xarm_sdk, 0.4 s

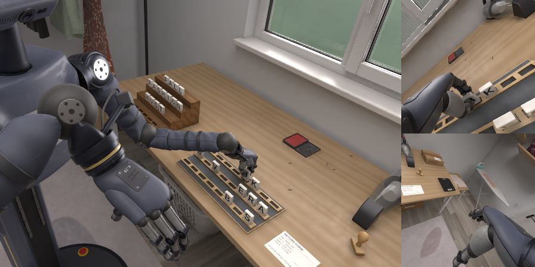R 513 -203 1225, 0 0 -100, 100 0 0, 96, tips 15 -12 123, 21 106 124, 4 106 125, -13 107 122, -28 104 102. L 568 467 814, 4 7 -100, -53 -84 -8, 7, tips 15 -35 124, 24 -58 125, 6 -58 125, -10 -40 60, -21 -40 54. Base. Camera 680 -490 1646, -26 78 -58, 93 36 8
right.set_servo_cartesian([512.8, -203.1, 1224.8, -180.0, -0.1, 89.9])
right.set_gripper_position(850)
right.move_thumb(14.9, -12.0, 123.1)
right.move_index(21.1, 105.7, 124.2)
right.move_middle(3.9, 106.3, 125.3)
right.move_ring(-12.6, 106.7, 121.6)
right.move_little(-28.2, 104.4, 102.2)
left.set_servo_cartesian([567.8, 466.8, 814.4, -175.3, 0.1, -32.1])
left.set_gripper_position(66)
left.move_thumb(15.2, -35.3, 123.5)
left.move_index(23.8, -57.8, 125.0)
left.move_middle(5.8, -57.7, 124.7)
left.move_ring(-9.6, -40.1, 59.9)
left.move_little(-21.2, -40.1, 54.4)
base.move(0.0, 0.0, 0.0)

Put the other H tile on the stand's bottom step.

right.set_servo_cartesian([512.6, -203.0, 1225.0, -180.0, -0.1, 89.9])
left.set_servo_cartesian([562.4, 468.6, 860.1, -175.3, 0.1, -32.1])
left.set_gripper_position(0)
left.move_thumb(16.1, -47.8, 119.3)
left.move_index(22.7, -52.3, 123.3)
left.move_middle(5.5, -51.8, 122.2)
left.move_ring(-9.6, -41.1, 57.5)
left.move_little(-21.3, -41.2, 52.0)
base.move(-0.1, 0.2, 0.0)
